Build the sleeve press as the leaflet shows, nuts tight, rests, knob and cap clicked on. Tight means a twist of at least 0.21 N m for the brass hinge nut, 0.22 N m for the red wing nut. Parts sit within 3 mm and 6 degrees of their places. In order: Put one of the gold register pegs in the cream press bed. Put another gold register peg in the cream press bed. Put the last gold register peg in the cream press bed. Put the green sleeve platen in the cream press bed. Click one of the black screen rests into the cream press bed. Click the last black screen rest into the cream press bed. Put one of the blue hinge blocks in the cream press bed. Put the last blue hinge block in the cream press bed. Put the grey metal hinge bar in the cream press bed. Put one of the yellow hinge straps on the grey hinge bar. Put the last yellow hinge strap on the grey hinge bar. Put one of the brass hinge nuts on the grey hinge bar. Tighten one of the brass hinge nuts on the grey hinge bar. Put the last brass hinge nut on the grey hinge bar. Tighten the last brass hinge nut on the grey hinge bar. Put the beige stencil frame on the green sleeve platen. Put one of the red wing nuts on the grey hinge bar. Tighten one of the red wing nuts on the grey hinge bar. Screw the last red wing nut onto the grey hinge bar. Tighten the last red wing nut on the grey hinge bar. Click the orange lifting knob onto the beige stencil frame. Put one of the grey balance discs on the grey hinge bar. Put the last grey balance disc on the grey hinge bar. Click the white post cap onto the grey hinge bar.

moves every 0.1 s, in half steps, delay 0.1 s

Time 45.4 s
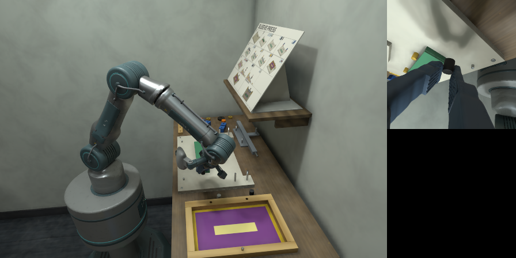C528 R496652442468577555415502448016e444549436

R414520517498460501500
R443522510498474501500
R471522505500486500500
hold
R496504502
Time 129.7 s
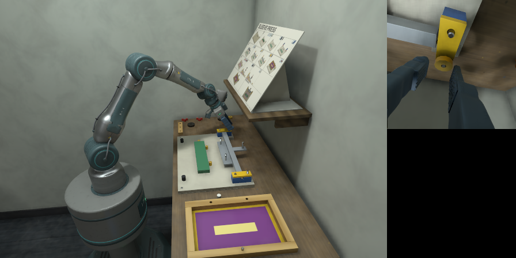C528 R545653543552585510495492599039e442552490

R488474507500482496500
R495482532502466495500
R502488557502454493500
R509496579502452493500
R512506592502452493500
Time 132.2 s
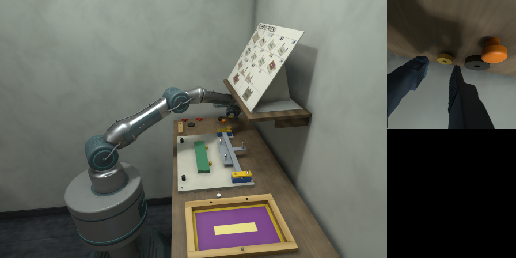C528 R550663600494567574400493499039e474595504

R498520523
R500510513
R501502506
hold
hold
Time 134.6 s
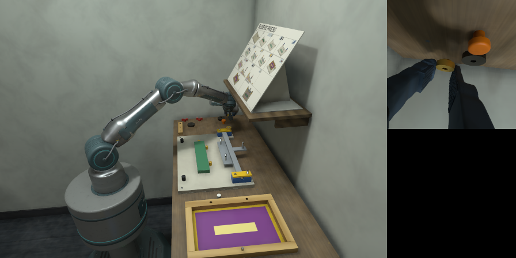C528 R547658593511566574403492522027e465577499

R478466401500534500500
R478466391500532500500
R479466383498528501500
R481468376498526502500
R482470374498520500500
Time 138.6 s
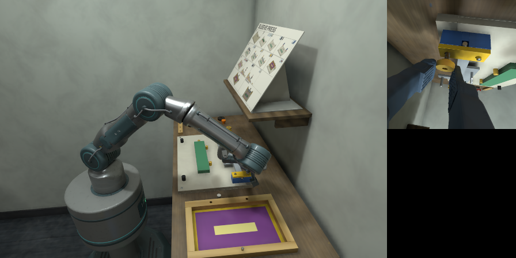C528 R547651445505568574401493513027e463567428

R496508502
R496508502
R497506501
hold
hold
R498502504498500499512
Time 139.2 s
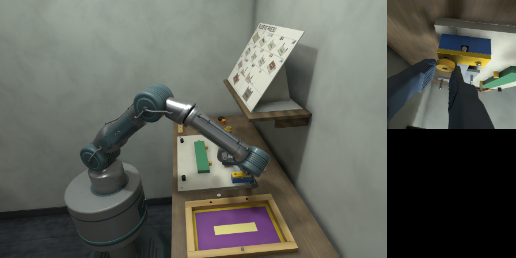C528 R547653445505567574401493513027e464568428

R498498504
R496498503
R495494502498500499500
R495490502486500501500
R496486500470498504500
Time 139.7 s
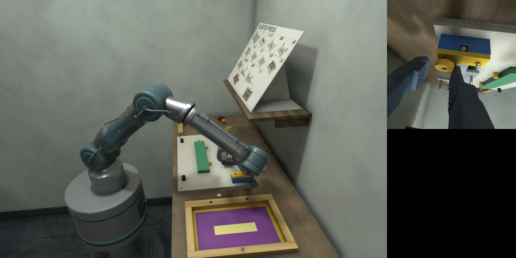C528 R547653445505569573401494513039e463567428

R496482499459496506500
R498484498462498507500
R504490498475498504500
R509498499
R506510499
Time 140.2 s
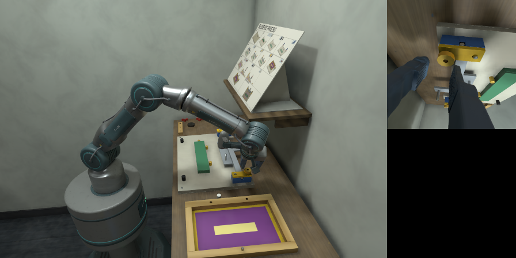C528 R547650444501586551401493513039e460561436

R504512503
R507512512
R516514521
R528514515
R531514499
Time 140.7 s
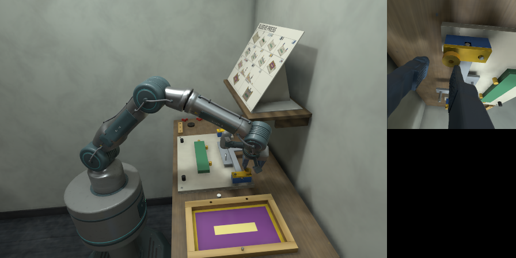C528 R550651446500586551401493513039e463563436

R520514482
R504514473
R484514475
R469514485
R464514505
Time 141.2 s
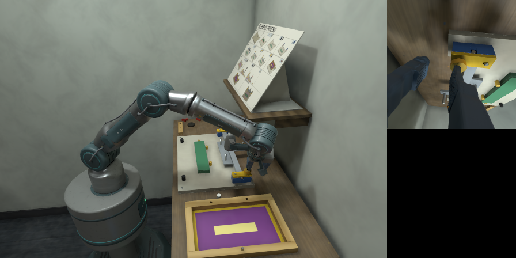C528 R551651441501586552401494513039e464565434

R470514526
R491514536
R510514535
R526514521
R532516502
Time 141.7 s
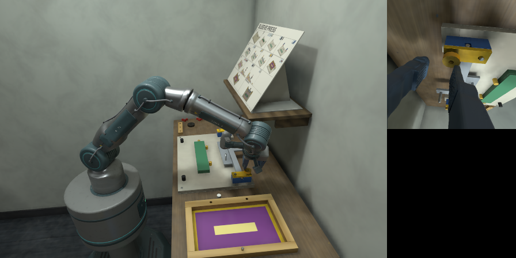C528 R551651446501586551401493513039e464565436

R520514483
R504514473
R482514476
R467514486
R463514506
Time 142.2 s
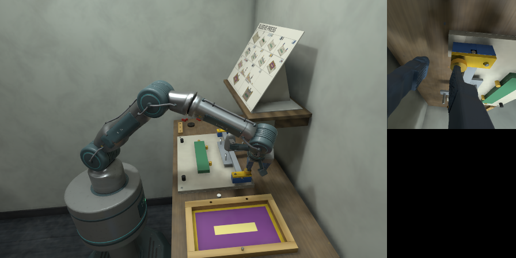C528 R552651442501586552401493513039e465567434

R470516526
R491514536
R511514537
R527514520
R531514500
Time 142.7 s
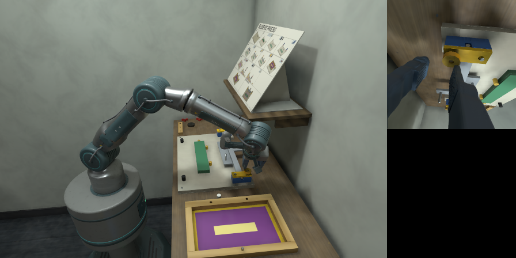C528 R551652446501586551401493513039e464565436

R519514481
R504514473
R483514477
R467514486
R463514506
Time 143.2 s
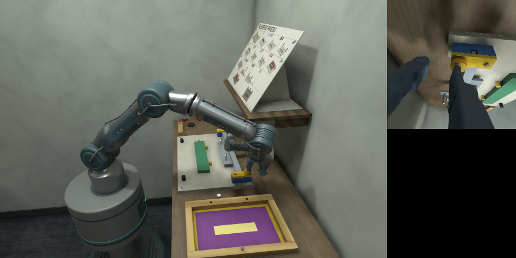C528 R551652441501586551401494513039e464566434

R470514526
R491514536
R510514535
R527514520
R532516502
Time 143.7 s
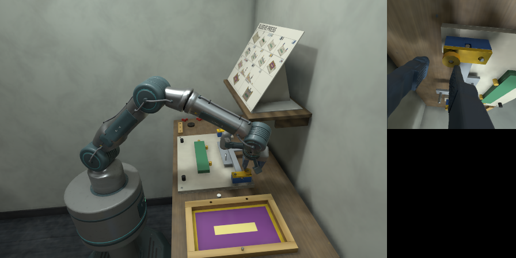C528 R550652446501586551401493513039e463563436

R519514484
R501514477
R495514482
hold
R495514496
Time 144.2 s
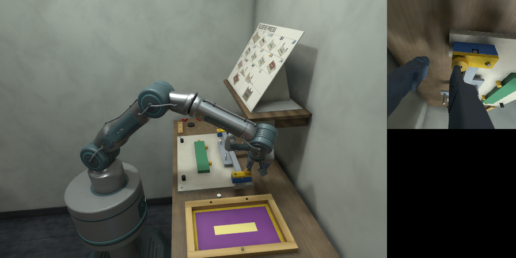C528 R553652443501586552401493513039e466567435

hold
hold
hold
hold
R482514491
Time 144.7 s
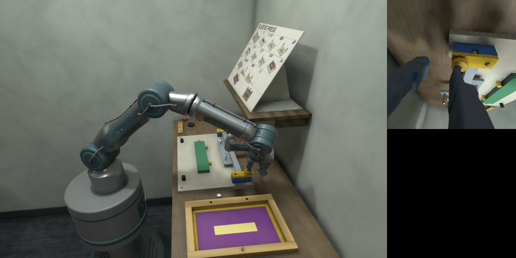C528 R553652443501585552401493513039e466567434

R470514491
R463514503
R472516525
R491514536
R510514535
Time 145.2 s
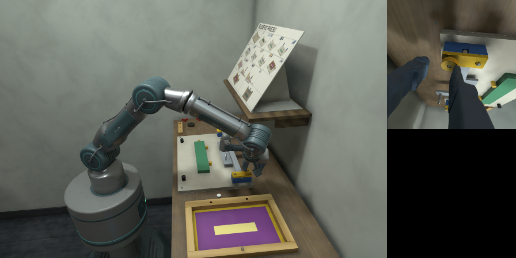C528 R549652443502586551401494513039e462563435

R526514521
R530514501
R520514483
R504514473
R483514477
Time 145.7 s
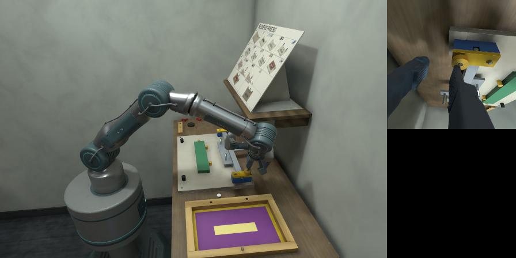C528 R553652443500586551401493513039e466568435

R467514486
R463514506
R470514526
R491514536
R511514537
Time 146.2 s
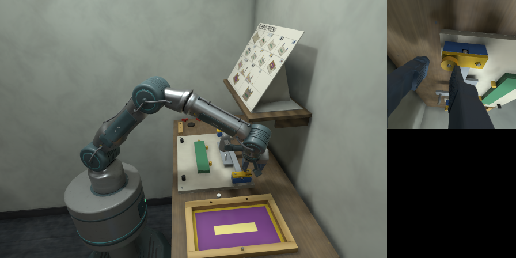C528 R549652443502586551401494513039e462563435

R526514523
R532514507
R522514486
R506514474
R487514473
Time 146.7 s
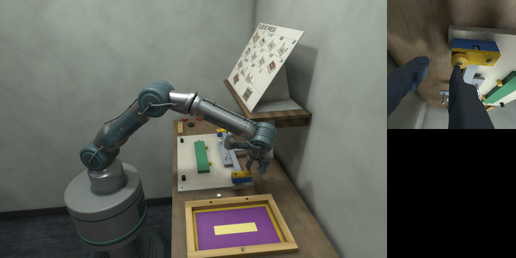C528 R553652444500586552401492512039e466568435

R470516480
R464516501
R468516520
R484516532
R504512533
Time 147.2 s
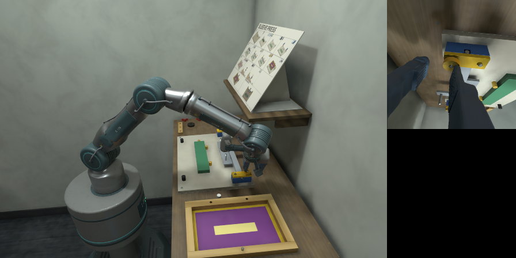C528 R549652443502586551401494513039e462563435

R514502527
R514492516503496501500
R499488498503476501500
R480488479502454499500
R470492468502442499500
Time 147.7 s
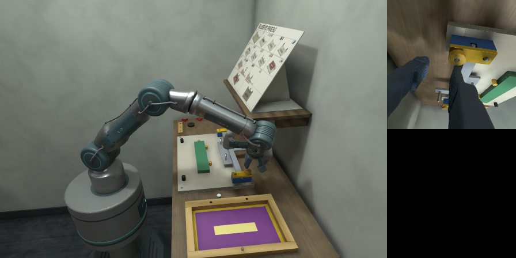C528 R551651445494586551400492502039e465566436

R471494470500444500500
R482496481500464500500
hold
R496496500500498500500
hold
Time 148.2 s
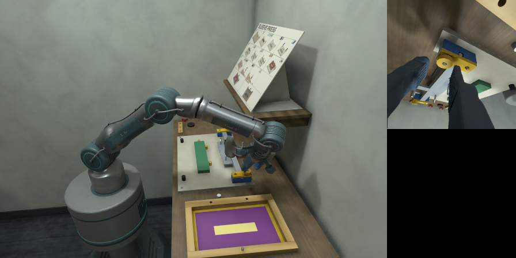C528 R546650440479586547405493470039e470573434

R496500504
R494508508500504502500
R493516514500506502500
R491520515
R494516513498502500500
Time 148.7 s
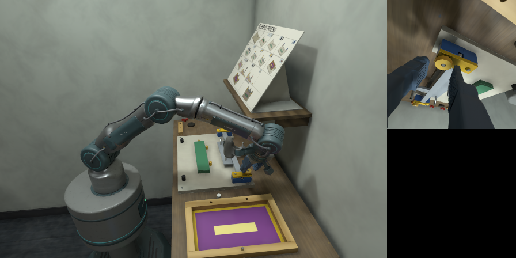C528 R546653441479585548404492472039e470572434

R497508508
R501502506500500500477
hold
hold
hold
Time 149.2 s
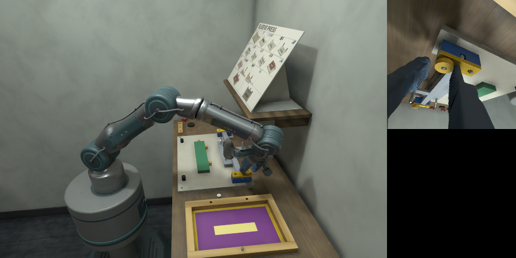C528 R545655443479585547404492473030e470572435

hold
hold
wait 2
R496498503500506498500
R499498504500526498500
R501498508500548500500
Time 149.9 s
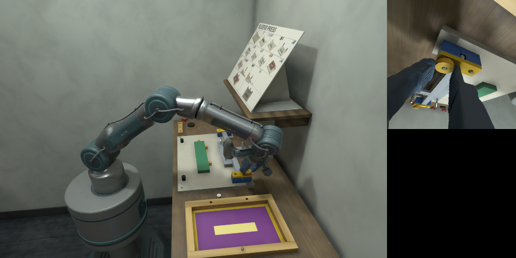C528 R546655443483586549403492479028e469571435

R501498508500556500500
R502498508498552501500
R501498508498546501500
R500498509501540502500
R498498508501526502500
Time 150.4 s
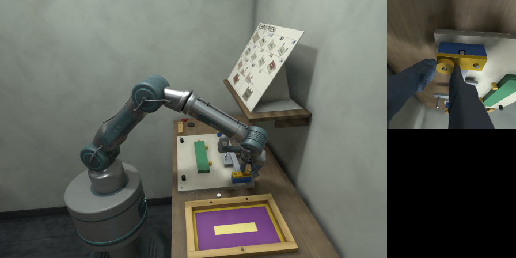C528 R547655444505586551403493521026e460561436

R496498505
hold
hold
R495498503501510502500
R496498505501516502500
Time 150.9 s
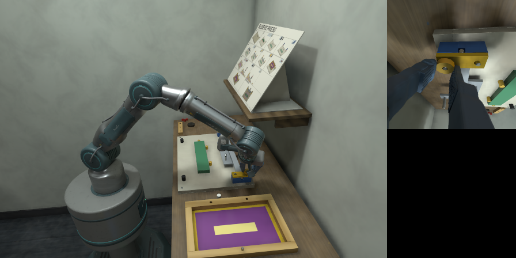C528 R548655445508586551404493527026e459560436

R496498505501518502500
R497498505501518502500
hold
hold
R496498501499502501512
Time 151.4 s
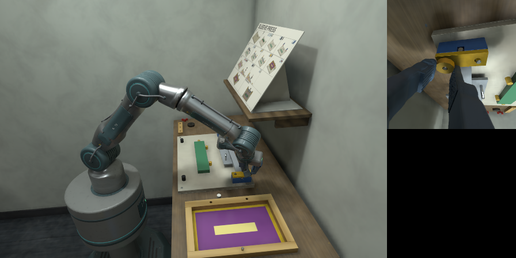C528 R548655445513586550407493536026e457558437

R496498501499500501500
hold
R493494501500500500500
R493478493
R492464480500502500500
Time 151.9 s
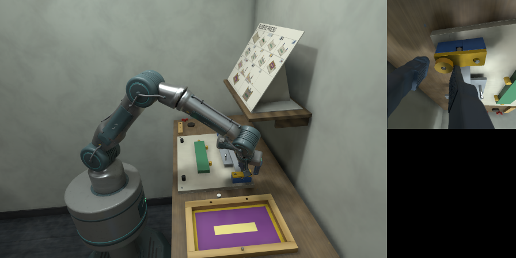C528 R547654444512586550407492536038e456558437

R492464461496512501500
R488478446490524504495
R481496416481536507500
R477506391479546510500
R475514376477552511500
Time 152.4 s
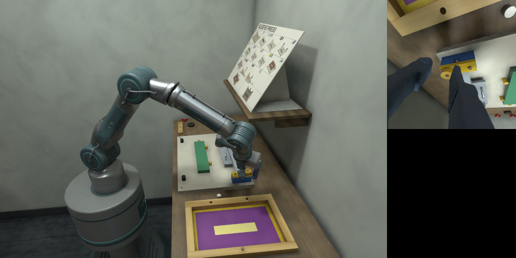C528 R545650430518590539416493554033e451554435

R473518372477552514500
R472520372478552518500
R471522373479552519500
R470524373483552520500
R468524375484552521500
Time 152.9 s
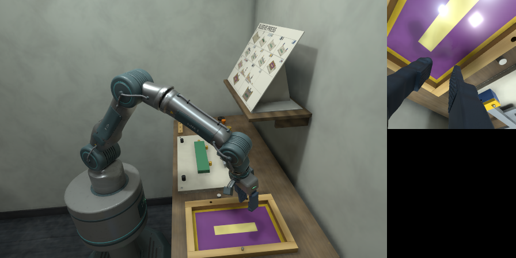C528 R537656393516598512454496589033e449555426

R467524375486550522500
R467522382487548521500
R473518403491538518500
R480512429494528513500
R488506464495514507500
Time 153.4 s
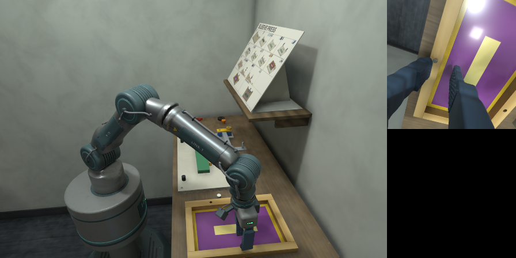C528 R531661367502600501488499599034e454563417

hold
R498498502
hold
R498498502500500500500
hold
R498508502
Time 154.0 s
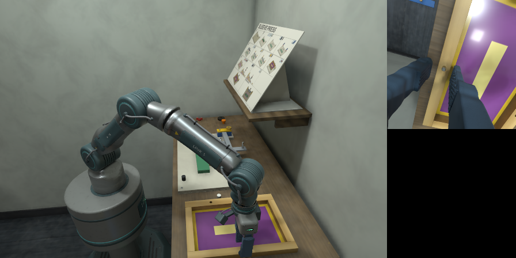C528 R530662364500600500492500600033e455566414

R500526502
R500538502
R500534502
R498522500
R498512498
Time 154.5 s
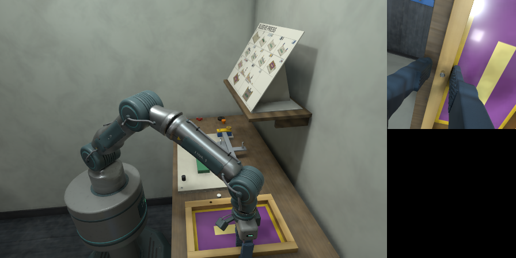C528 R531669364500600500492500600033e456568413

R498504498
hold
hold
R498496502500502498477
hold
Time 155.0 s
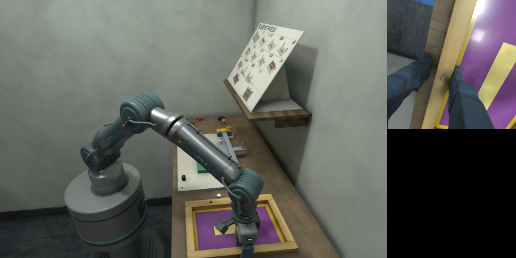C528 R531671364500600500493500600033e457569413

R498496502500500500500
hold
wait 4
R498494502
R498490502
R498482502
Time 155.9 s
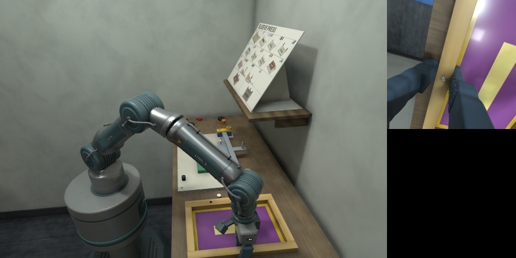C528 R531671364500600500493500600023e457569413

R498476502
R498476502
R498478502
R498484502
hold
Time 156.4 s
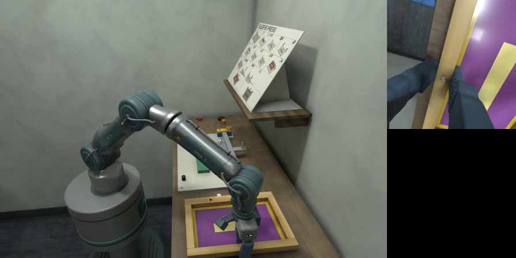C528 R531666364500600499493501600023e456567414

hold
R489478517504506500500
R477458534504514500500
R465438562502524500500
R457432585502532500500
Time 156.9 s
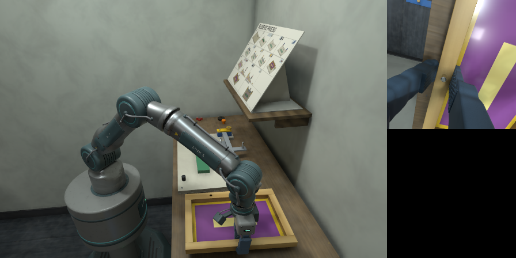C528 R528661368500600500500500600023e451560418

R451436604504540500500
R450448609504546500500
R451462614504548501500
R452468619504548501500
R453476620504548500500
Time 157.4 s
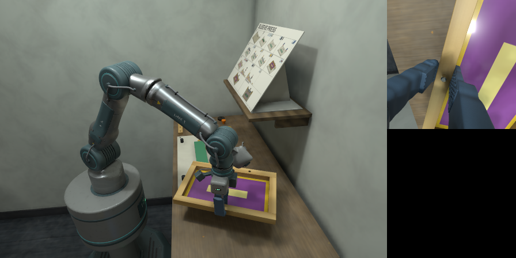C528 R516649395501600500539500592023e435544436

R452482621504548500500
R454488621503546501500
R453490622503544500500
R455492622503544500500
R454494621504544499500
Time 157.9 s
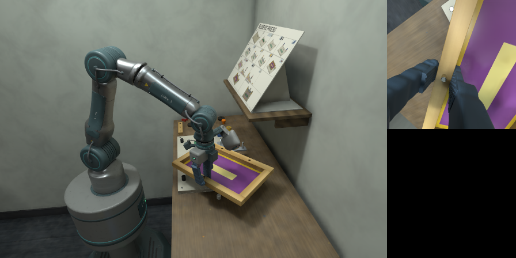C528 R505646422500600499571500570023e423538447

R454496621506542499500
R453498621504540501500
R455500622503540499500
R455500623503538499500
R455498622505536498500
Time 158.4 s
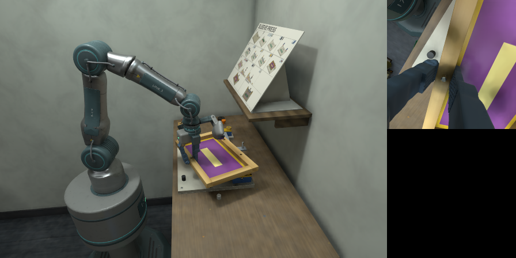C528 R493646453500600500593500537023e411534456

R456500618504534499500
R462500606502528499500
R470500588502522498500
R483504556504512499500
R492512527504506498500
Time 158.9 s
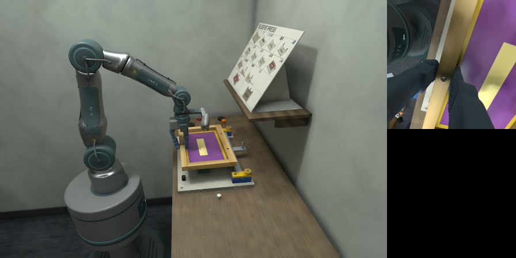C528 R483647481500600500600500509023e404533460

hold
hold
hold
R500496500
R500496500498498496500
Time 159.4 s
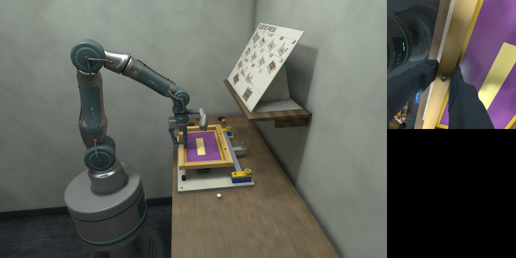C528 R482649485500600501600500506023e405533461

hold
R500498500
R502504500498500496500
R502506500
R500508500498498496500
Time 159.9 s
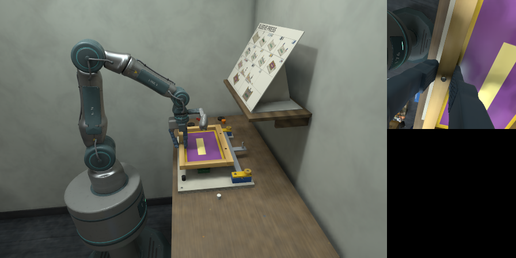C528 R482650485501600500600499507023e406533461

R500508498
R500508498
R498506498
R496508498
R496510498
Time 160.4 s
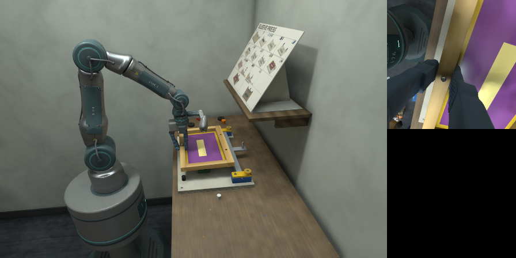C528 R483653485504600500600496508023e406533461

R496512498498502502500
R496512500
R496512500
R496512498
R496512498
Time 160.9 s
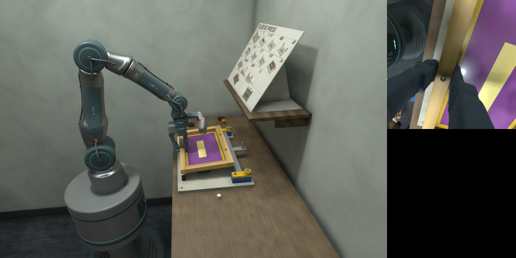C528 R483656485506600499600494508023e407533462

R496512498
R496512498
R496512498
R498510500
R500506500
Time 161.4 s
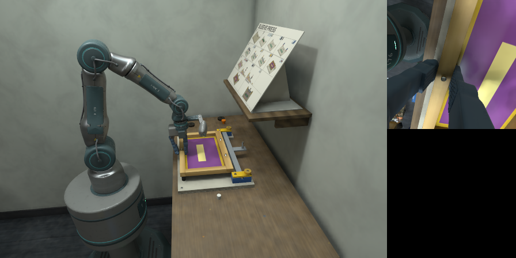C528 R482659485503600499600498507024e411534463

R498506500
R498504500
R498496500500500498500
hold
R500496500
hold
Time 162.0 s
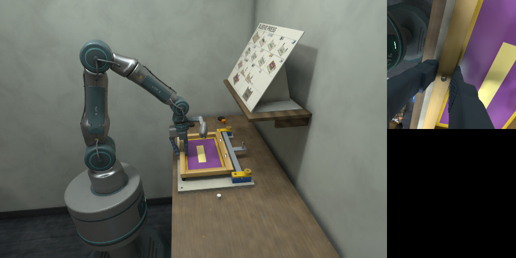C528 R482661485503600499600497507023e411534463

hold
hold
R498496500500500500500
R498500500
R498504500
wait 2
R498492498
R498478498
R500464500
